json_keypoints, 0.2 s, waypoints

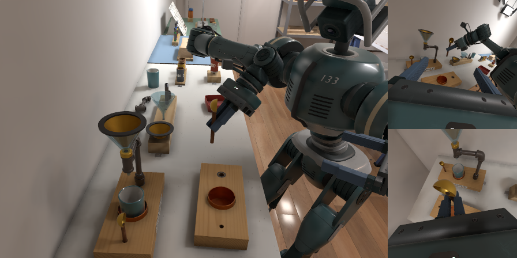R 460 20 289, 72 2 -70, 2 -100 0, 9. L 331 283 344, 40 -92 -7, -91 -40 6, 110. Base. Camera 796 559 669, -39 -75 -53, -90 44 3
{"right": {"points": [374.2, 18.2, 372.6, 459.8, 34.5, 288.9, 460.5, 5.9, 288.9]}, "left": {"points": [283.9, 392.9, 352.8, 272.0, 257.0, 348.1, 390.9, 309.0, 340.8]}, "base": [0.0, 0.0, 0.000]}

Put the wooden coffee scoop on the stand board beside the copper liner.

{"right": {"points": [380.3, 58.3, 342.4, 465.5, 74.5, 258.9, 466.8, 54.1, 258.8]}, "left": {"points": [283.9, 393.0, 352.7, 271.9, 257.2, 348.0, 390.8, 309.1, 340.8]}, "base": [-0.6, 0.1, 0.000]}
